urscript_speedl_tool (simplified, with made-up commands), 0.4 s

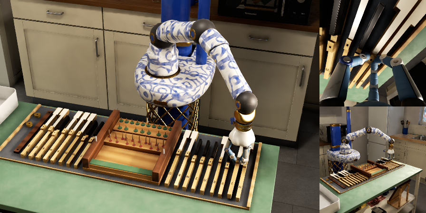R 298 1146 1384, 0 100 0, 96 0 -28, 6, tips 0 -15 146, 5 8 142, -5 8 142. Base. Camera 1197, 0 55 83, 100 -1 0

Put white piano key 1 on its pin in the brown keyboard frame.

speedl(in_tool([0.001, 0.000, -0.049, 0.00, 0.00, 0.00]), a=5)
rq_move(231)
set_thumb([0.000, 0.000, 0.000])
set_index([0.000, 0.000, 0.000])
set_middle([0.000, 0.000, 0.000])
set_base([0.000, 0.000, 0.000])
